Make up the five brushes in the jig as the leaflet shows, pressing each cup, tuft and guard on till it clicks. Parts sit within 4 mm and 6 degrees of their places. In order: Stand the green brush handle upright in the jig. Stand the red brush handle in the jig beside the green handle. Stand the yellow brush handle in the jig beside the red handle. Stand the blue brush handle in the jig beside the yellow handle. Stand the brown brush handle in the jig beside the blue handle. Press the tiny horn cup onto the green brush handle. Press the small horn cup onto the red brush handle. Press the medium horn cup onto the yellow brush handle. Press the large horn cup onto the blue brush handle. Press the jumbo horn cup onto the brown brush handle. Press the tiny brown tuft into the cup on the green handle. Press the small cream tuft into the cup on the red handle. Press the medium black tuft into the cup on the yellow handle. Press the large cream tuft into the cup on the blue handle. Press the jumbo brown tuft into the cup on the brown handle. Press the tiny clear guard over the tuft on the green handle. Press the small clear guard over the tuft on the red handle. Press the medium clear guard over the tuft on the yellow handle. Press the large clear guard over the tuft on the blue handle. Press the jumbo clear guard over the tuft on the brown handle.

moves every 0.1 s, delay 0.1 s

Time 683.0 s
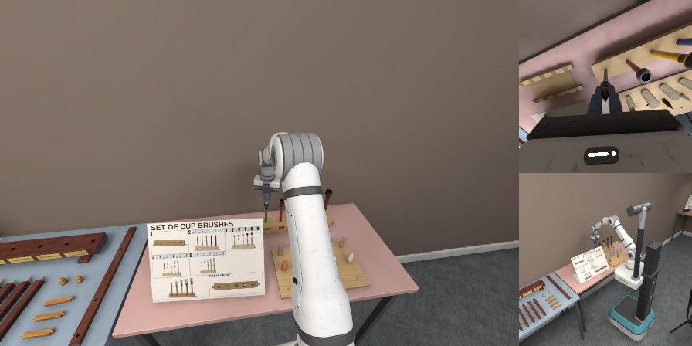C535 R508658421499600499599501484011e520554342

hold
hold
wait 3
R500502500
R500504500500500500511
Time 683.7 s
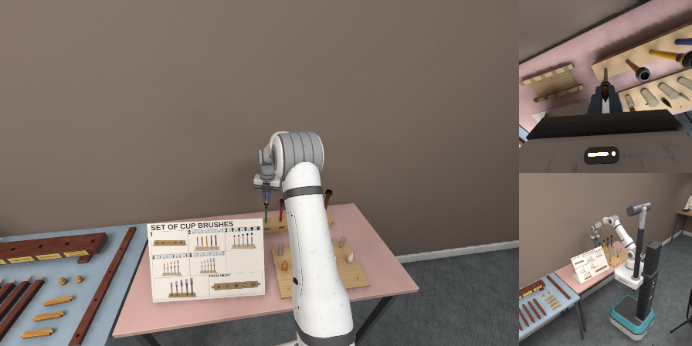C535 R508656421499600499599501484011e520553342

hold
hold
hold
hold
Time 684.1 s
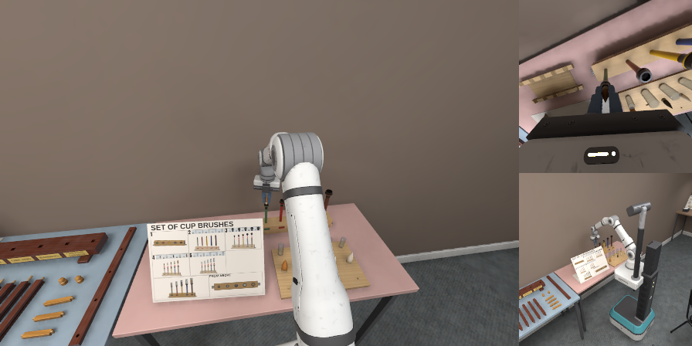C535 R508658422499600500599501484011e520554342

hold
hold
hold
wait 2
R499493489500500500510
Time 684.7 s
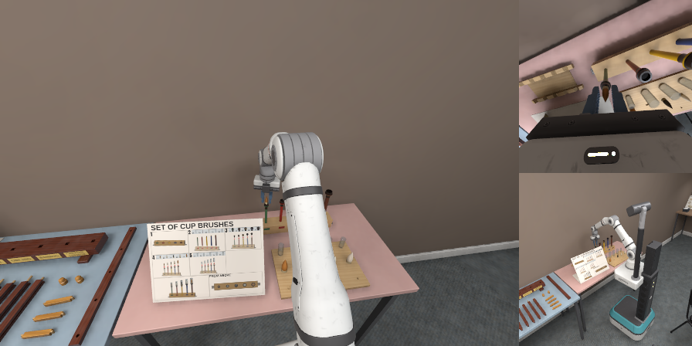C535 R508657422499600499599501484022e520554342

R500488479
R513491469
R530502466
R546514466
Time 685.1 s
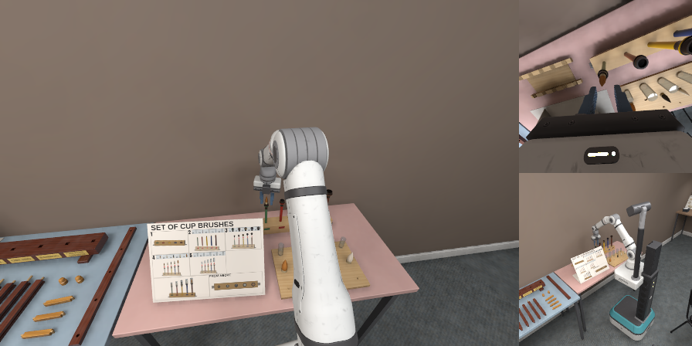C535 R510654415499600500599501485032e521548337

R553519467
R556522467
R557521467
R557522467
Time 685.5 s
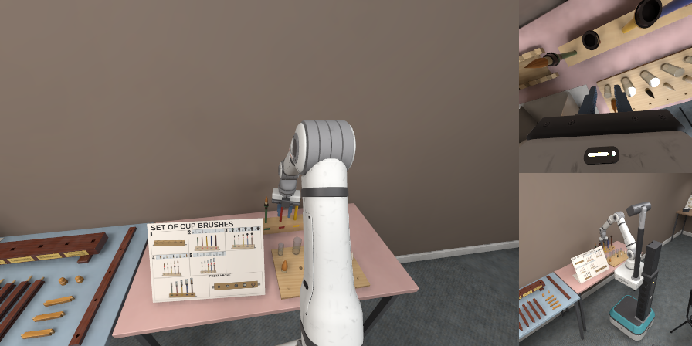C535 R530662401499600500599501485032e530543331

R556522467
R556522467500500499500
R556522468
R554521469
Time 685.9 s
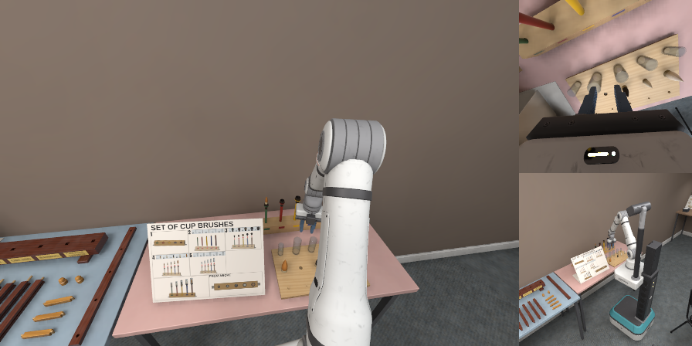C535 R555672386499600500599501485032e545542328

R550521471
R544521475
R537522479
R524521486
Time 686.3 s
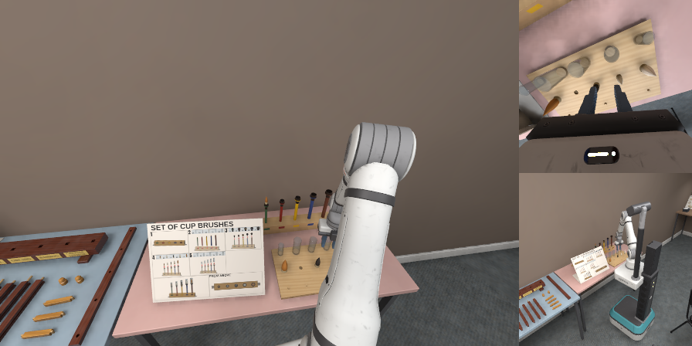C535 R575681375499600500599501485032e557546329

R513517492
R505510497
hold
hold
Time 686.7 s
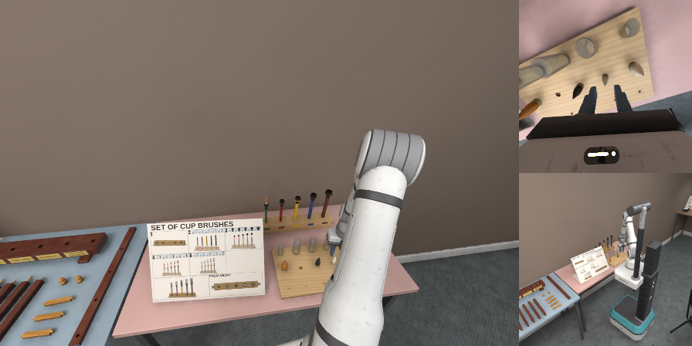C535 R580686372500600499599500485032e560548330

hold
hold
R500511502
R500523503501501500500
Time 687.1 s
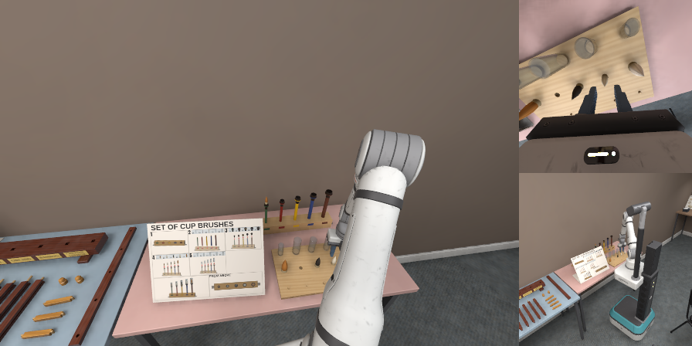C535 R580687372500600500599500485032e560548330

R500531503
R500529501
R500521499
R500512500
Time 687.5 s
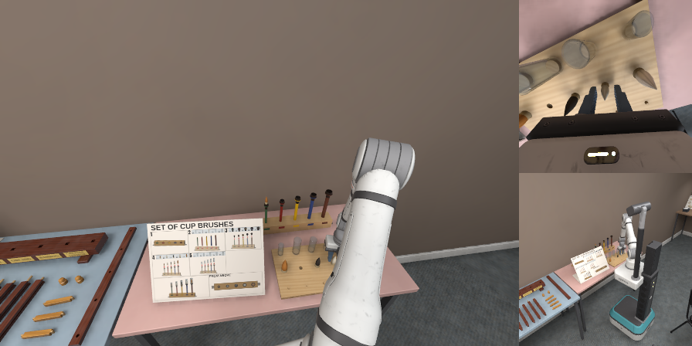C535 R580698373500600500599500484032e563555337

R500504500
hold
hold
R500500500500500500468
hold
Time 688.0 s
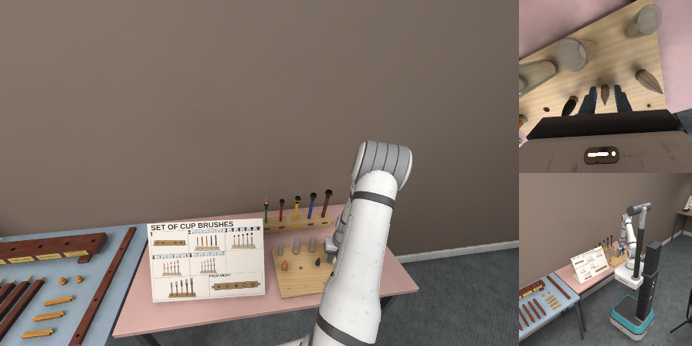C535 R580700373500600500599500484032e564558338

hold
hold
hold
hold
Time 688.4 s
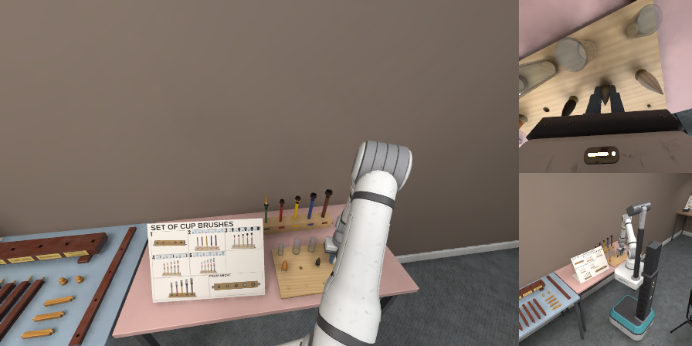C535 R580700373500600500599500484014e564558338

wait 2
R500488500
R498475502
R492462507
R486458514
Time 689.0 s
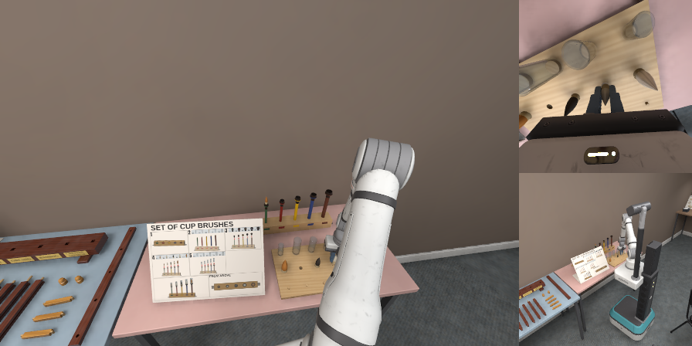C535 R580694374500600501599500484014e561552334

R478458522
R472460527
R466460533
R462459537
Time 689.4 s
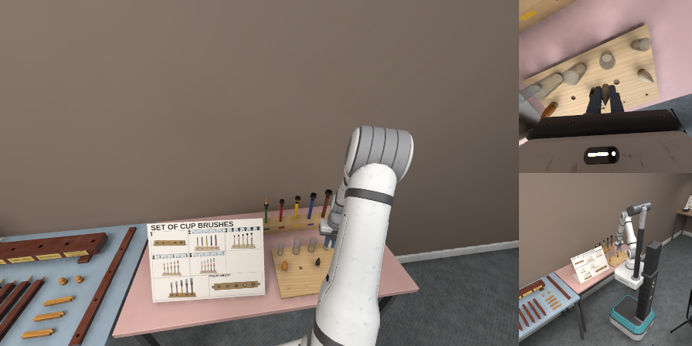C535 R570677383500600500599500484014e550544329

R460460539
R459463540
R458465541
R456468542500500500500
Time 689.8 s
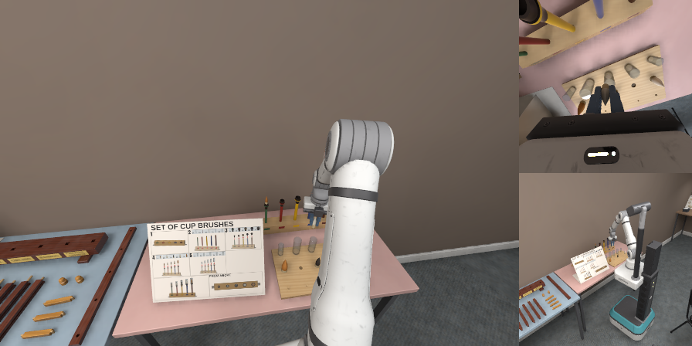C535 R556663397500600500599500484014e542542329

R456471542
R457475542
R461481538
R465486533
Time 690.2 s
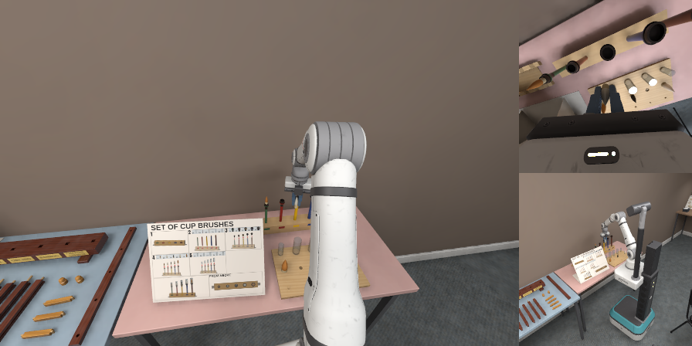C535 R536649415500600500599500484014e532547336

R475495524
R485503515
R494505507
R498502502
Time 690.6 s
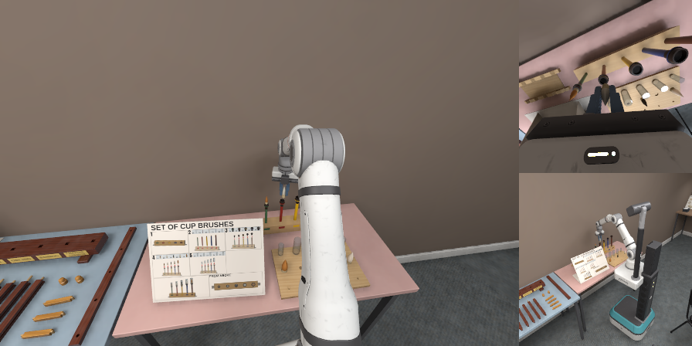C535 R527648424500600500599500484014e529551340

hold
hold
hold
hold
hold
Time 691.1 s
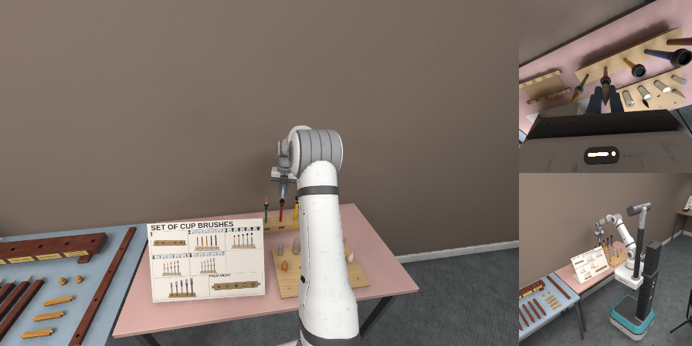C535 R527648424500600500599500484014e529551340

R500504500
R500509499500500501500
R500511499
R500509500
R500508500
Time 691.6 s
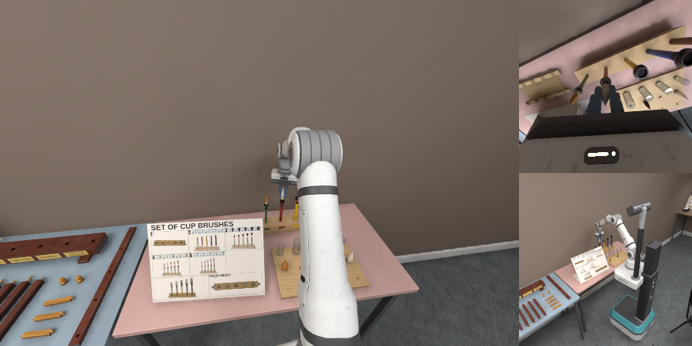C535 R527651424499600500599501484014e529552341

R500508500
R501508500
R501508500
R500509500
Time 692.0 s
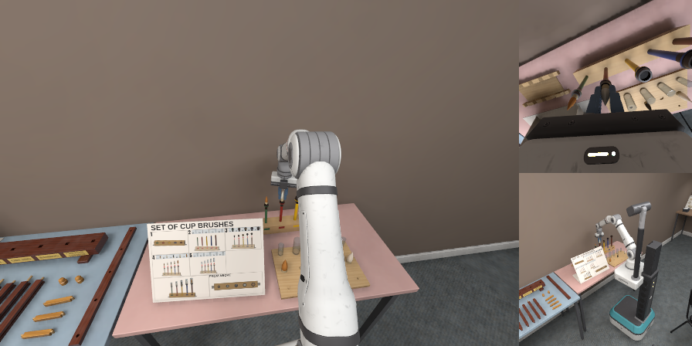C535 R527655424499600500599501484014e529553342

R500510499
hold
R500509499
R500504500
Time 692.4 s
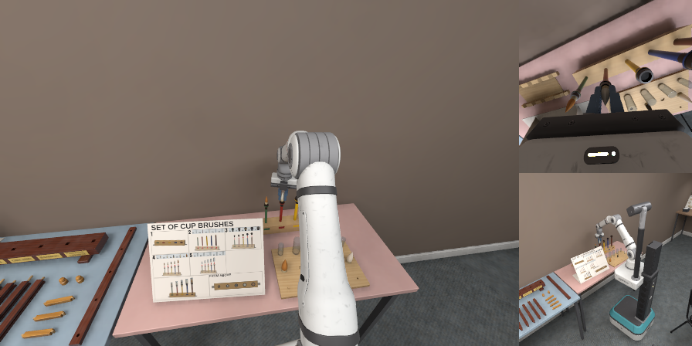C535 R527656425499600501599501484014e529554343

R500499500
R500496500
R500494500
hold
